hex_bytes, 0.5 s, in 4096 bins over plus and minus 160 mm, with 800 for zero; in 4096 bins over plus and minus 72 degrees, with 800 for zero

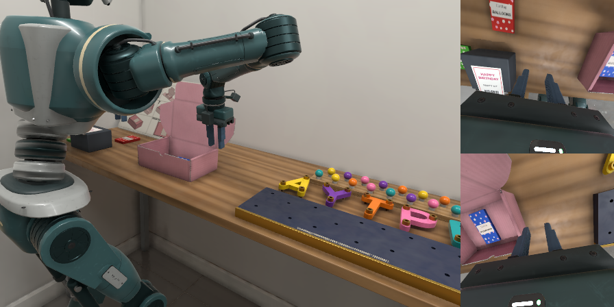R -26 275 933, 9 99 14, 81 1 -59, 30. L -411 268 1177, -1 100 0, 77 0 -63, 34. Base. Camera 408, 2 31 95, 100 -7 0

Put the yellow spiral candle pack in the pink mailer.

920EC978D7EE70D84EBAE800800800800800800B10800800800
